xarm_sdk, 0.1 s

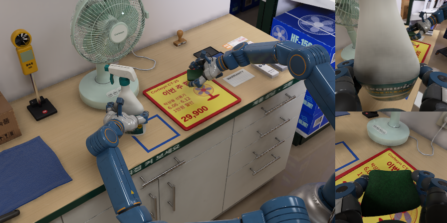R 745 -136 1024, 63 53 -58, 69 -72 9, 69, tips 0 -45 116, 15 45 117, -16 48 117. L 647 232 1094, 57 -76 -31, -79 -61 3, 96, tips 0 54 116, 15 -65 118, -15 -64 117. Camera -249 735 1995, 60 -45 -66, -60 -80 -1
right.set_servo_cartesian([745.2, -135.8, 1023.5, 171.6, -54.4, 50.4])
right.set_gripper_position(511)
right.move_thumb(0.0, -45.3, 116.1)
right.move_index(15.4, 44.6, 117.3)
right.move_middle(-16.0, 48.0, 117.3)
left.set_servo_cartesian([646.7, 232.2, 1093.9, 173.8, -71.8, -46.6])
left.set_gripper_position(709)
left.move_thumb(0.0, 53.7, 116.2)
left.move_index(15.3, -64.6, 117.9)
left.move_middle(-15.1, -64.4, 117.4)

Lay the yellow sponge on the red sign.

right.set_servo_cartesian([744.9, -136.1, 1023.6, 171.6, -54.4, 50.4])
right.set_gripper_position(398)
right.move_thumb(0.0, -40.3, 116.1)
right.move_index(15.4, 43.2, 117.5)
right.move_middle(-15.1, 42.3, 117.3)
left.set_servo_cartesian([655.1, 181.3, 1074.8, 173.7, -72.2, -48.1])
left.set_gripper_position(599)
left.move_thumb(0.0, 31.2, 114.3)
left.move_index(16.4, -51.5, 120.9)
left.move_middle(-12.2, -40.6, 120.3)
